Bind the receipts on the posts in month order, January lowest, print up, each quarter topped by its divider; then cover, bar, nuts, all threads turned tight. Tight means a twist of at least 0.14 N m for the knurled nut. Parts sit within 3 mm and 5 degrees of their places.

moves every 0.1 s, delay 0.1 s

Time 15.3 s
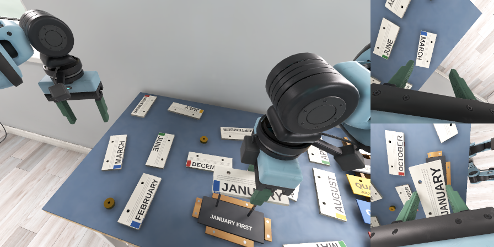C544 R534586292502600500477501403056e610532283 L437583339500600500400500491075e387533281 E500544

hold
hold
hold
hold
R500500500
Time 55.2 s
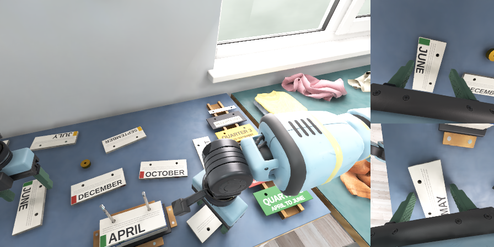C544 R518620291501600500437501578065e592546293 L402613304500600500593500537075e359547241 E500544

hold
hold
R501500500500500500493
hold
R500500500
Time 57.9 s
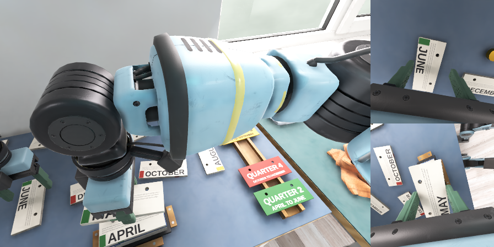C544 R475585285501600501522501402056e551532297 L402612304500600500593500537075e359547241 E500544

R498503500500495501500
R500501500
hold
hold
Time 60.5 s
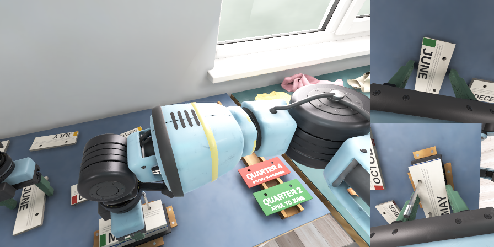C544 R475610285501600501532501405056e550546297 L400619302500600501592500539075e358549239 E500544

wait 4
L500500500500500500493
hold
hold
R500492500 L506492499500496500500
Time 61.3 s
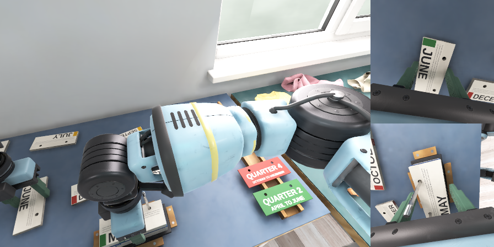C544 R475610285501600501532501405070e550547297 L400619302500600501592500539056e358549239 E500544

R500482500 L515481498500491500500
R501465500 L530466496500483500500
R504450501500500500497 L544454493500474500500
R516449503e518471501 L551449490500469500500
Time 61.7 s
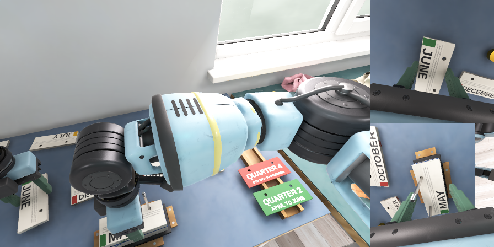C544 R475602285501600501532501405070e551542297 L407611301500600501586500552056e359548241 E500544

R530461505e530477501 L553452488499468500500e514487534
R544477509e545488501 L554457487499467500500e519485539
R555492511e556498499 L555462486499467500500e524484542
R557499511e559503496 L555476485499467500500e528485542
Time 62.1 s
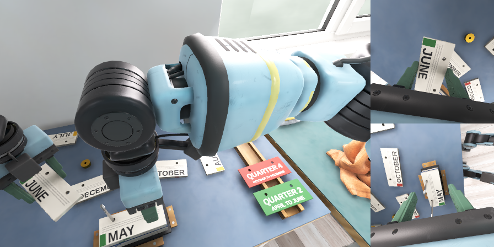C544 R487584288501600501532501405067e563532298 L430590296499600501552499586056e365542255 E500544

R555500510500501500500e557502491 L555489484500466500500e531480541
R555501510 L553497483500465500500e535480539
R559500512 L552499482500465500500e540483537
R562501513 L547502483500469500500e539488532
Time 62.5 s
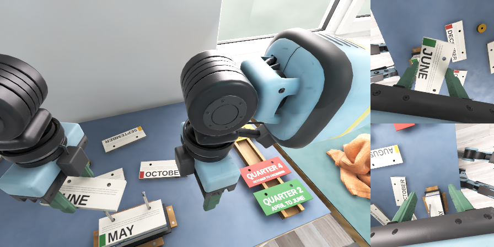C544 R512584292500600501531501405067e589534294 L454583289499600501503499600056e379534273 E500544

R565506512 L532506488500479499500
R564513512500501500500 L516507493500489499500
R560526512 L505504498500495499500
R555539511
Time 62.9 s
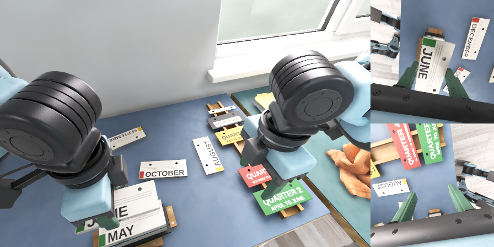C544 R540587298500600501531501405067e615538280 L468585283499600500470499595056e392531283 E500544

R550546510
R543546508500501499500e524516471 L500500500
R529534506e515509481
R515519503
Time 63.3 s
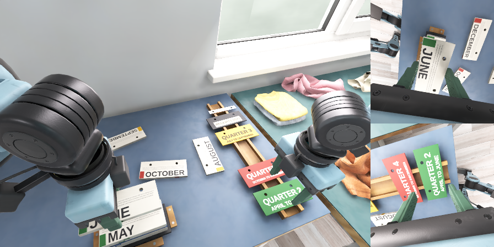C544 R562606302500600500530500405067e630547265 L469585283499600500469499595056e392532283 E500544

R506508501
hold
hold
hold
L500501501
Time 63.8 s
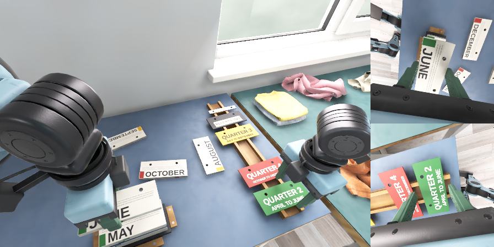C544 R566610303500600500530500405067e632548262 L469585283499600500469499595056e392532283 E500544

L501503501500501501500
L502504501
L501505500
L500505500
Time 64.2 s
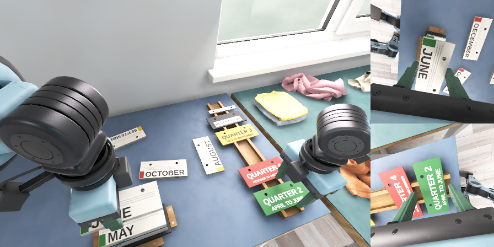C544 R566610303500600500530500405067e632548262 L469586283498600500470499595056e393532284 E500544

L500504500
L500503500
hold
hold
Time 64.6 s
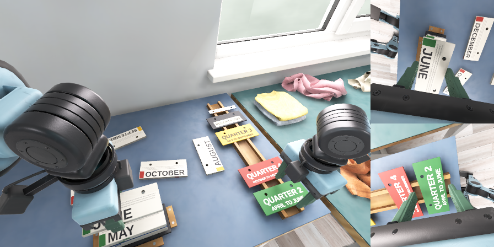C544 R566610303500600500530500405067e632548262 L469588283498600500470499595056e393533284 E500544

R499506499 L500507500
R498511499 L500517500
R498513499 L500530500
R499512500 L499538500e499520501
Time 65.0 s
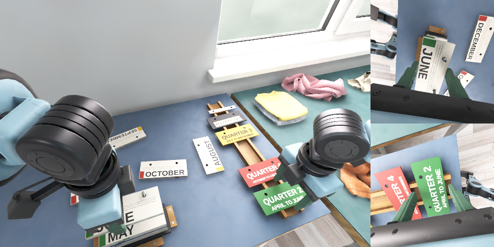C544 R566613302500600500530500405067e632549263 L469593283498600500470499595056e393535284 E500544

R500509500 L499534500e501515501
R500505500500500500485 L500522500e501510501
L500511500
L500504500500500500514
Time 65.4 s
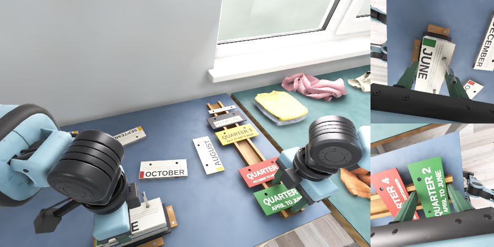C544 R566617302500600500530500405059e631551263 L469606283498600500470499595056e393543285 E500544

L500502500
hold
R500500500500500500493
hold
hold
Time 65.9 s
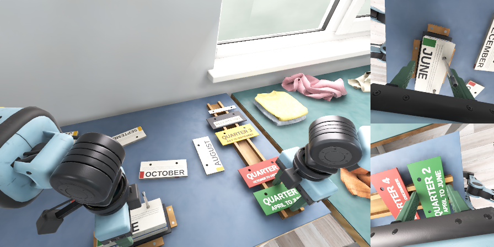C544 R566617302500600500530500405058e631551263 L469607283498600500470499595070e393543285 E500544

R495487499 L500493500
R488473498 L500484500500499500500
R474462495 L497467502500497500500
R461456492499499500500e479481527 L493454506500493500500
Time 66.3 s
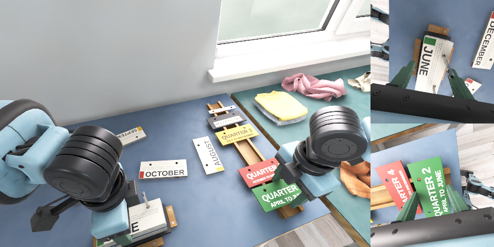C544 R562609302500600500530500405058e631549264 L469602283498600500469499595070e393542285 E500544

R452456490 L484455515500482500500
R447458490 L473463525500470500505
R443466489 L465479531500461500500
R441474489e449482534 L461492535501457500500e476496477
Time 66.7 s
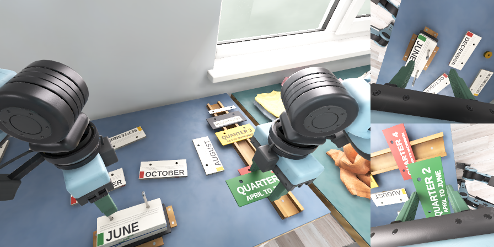C544 R540590298501600500531500405058e618541278 L460584292499600500438499579075e386532279 E500544

R439484488e444486531 L460499536501455500500
R438493488500499500500e441491527 L460500536501455500500
R436499488e437493522 L459501537500454500500
R436500488 L459501537500455500500
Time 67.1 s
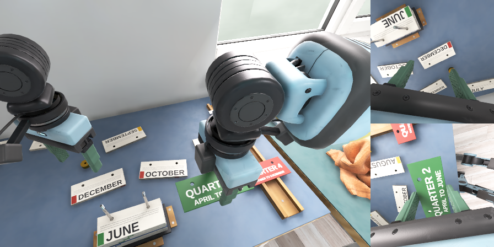C544 R513584292502600500531500405058e593535293 L442583308499600500402499521075e376532270 E500544

R437501488 L459501536501455501500
R438502488 L460501536501455501500
R443504489 L460499536501455500500
R451507491e451501497 L460501536501455500500
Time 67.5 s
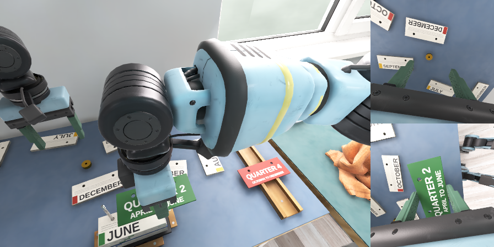C544 R485586287502600500531500405058e564535298 L424584324500600499412499453075e373534267 E500544

R468507494e470500497 L461509536501455501500e503503505
R484504497 L461518536500456501500e507503509
R494501500 L463529535501458501500
L466543532501461501500
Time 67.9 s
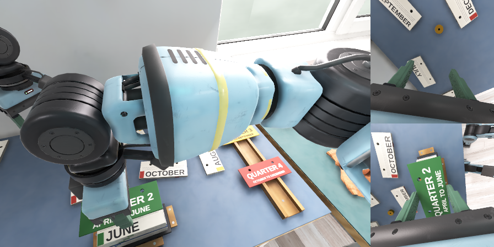C544 R473587284502600501531500405058e549534296 L406588340500600499462499407075e375534269 E500544

L468550529501464501500
L472549526501468501500
L482536518501478500500
L491522510501489500500
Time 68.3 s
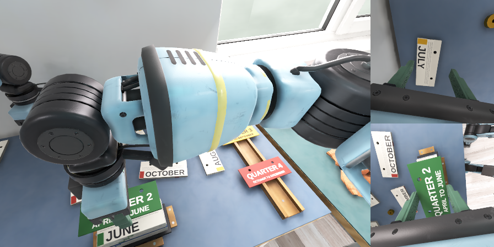C544 R473587285501600501531500405058e549534296 L393609352500600499514499401075e381543275 E500544

L498509505501496501500
L500503501
hold
hold
